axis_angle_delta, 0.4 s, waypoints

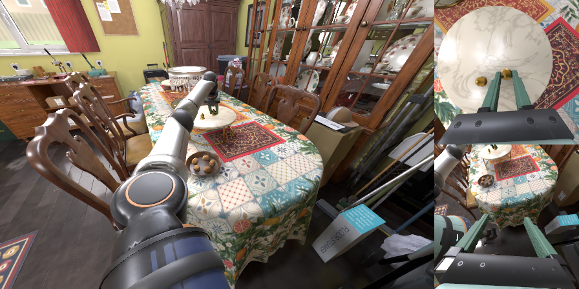R 402 -50 348, 5 77 -64, 95 -24 -21, 80. L 422 793 180, 28 41 -87, 83 -55 1, 24. Camera 80 78 515, 37 73 -58, 89 -45 0

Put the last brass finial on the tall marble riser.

right position: 0.0 0.0 0.0
left position: 0.0 0.0 -2.2; rotation: -0.45 -0.02 -0.89 0.5; gripper: 2.2
